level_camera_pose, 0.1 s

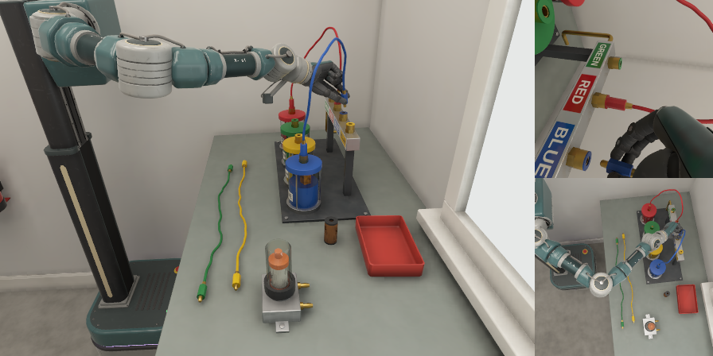R 189 303 954, 81 57 -16, 25 -7 97, 10, tips 17 33 124, 24 59 125, 7 58 125, -10 43 56, -22 41 51. Base. Camera 1356, -2 49 87, 100 5 0
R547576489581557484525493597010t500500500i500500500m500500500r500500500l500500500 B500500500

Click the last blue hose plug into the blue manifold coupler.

R547577489576562480525500597000t502525490i496485494m499490495r500499500
